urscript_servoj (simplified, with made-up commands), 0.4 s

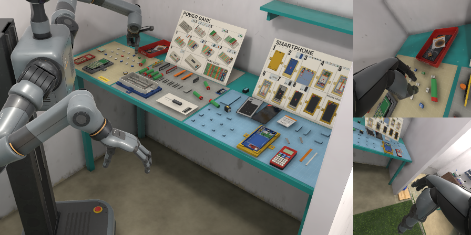R joints -35 57 60 132 82 -86 6, 349 -493 254, 0 0 -100, 100 0 0, 96, tips 17 -13 122, 29 106 123, 6 107 125, -18 107 121. L joints 64 113 -92 94 -108 70 -75, 379 650 79, 1 -5 -100, 20 -98 5, 3, tips 17 -32 124, 25 -60 125, 6 -44 75, -13 -40 66. Torso joints 666. Base. Camera 400 -1381 1026, 9 82 -57, 100 -9 2
right: servoj([-0.6110, 0.9924, 1.0532, 2.3017, 1.4314, -1.5061, 0.1014])
right: rq_move(0)
right: set_thumb([0.017, -0.013, 0.122])
right: set_index([0.029, 0.106, 0.123])
right: set_middle([0.006, 0.107, 0.125])
right: set_ring([-0.018, 0.107, 0.121])
left: servoj([1.1220, 1.9795, -1.5994, 1.6351, -1.8813, 1.2152, -1.3043])
left: rq_move(246)
left: set_thumb([0.017, -0.032, 0.124])
left: set_index([0.025, -0.060, 0.125])
left: set_middle([0.006, -0.044, 0.075])
left: set_ring([-0.013, -0.040, 0.066])
set_torso([0.666])
set_base([0.000, 0.000, 0.0000])

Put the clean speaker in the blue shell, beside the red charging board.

right: servoj([-0.6104, 0.9934, 1.0524, 2.3022, 1.4311, -1.5055, 0.1030])
left: servoj([1.0880, 2.0803, -1.5621, 1.9863, -1.9012, 1.3821, -0.9522])
left: rq_move(245)
left: set_index([0.024, -0.061, 0.125])
set_base([0.000, 0.000, 0.0002])
